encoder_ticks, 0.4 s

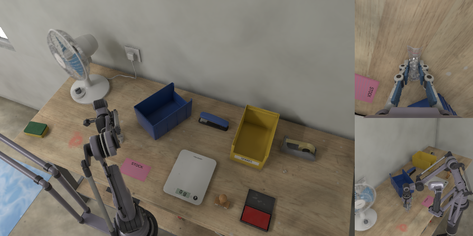R joints -42 24 130 0 90 106, 331 300 20, 0 0 -100, 90 44 0, 21. Camera -204 -298 1156, 53 26 -81, 39 -92 -3
1569,2325,3532,2049,3074,3251,21

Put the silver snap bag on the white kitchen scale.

1568,2275,3449,2051,3074,3252,20
